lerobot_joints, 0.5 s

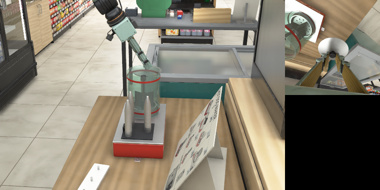R joints 37 42 98 -55 21 83, 729 -653 230, 17 -50 -85, 95 31 0, 29. Torso joints 151. Camera -834 -767 774, 91 8 -41, 8 -100 -1
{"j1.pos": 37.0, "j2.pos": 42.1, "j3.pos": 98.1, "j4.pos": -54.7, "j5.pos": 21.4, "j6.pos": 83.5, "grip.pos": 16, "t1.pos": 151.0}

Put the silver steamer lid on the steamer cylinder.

{"j1.pos": 39.9, "j2.pos": 34.2, "j3.pos": 97.8, "j4.pos": -39.9, "j5.pos": 25.4, "j6.pos": 64.4, "grip.pos": 0, "t1.pos": 151.1}
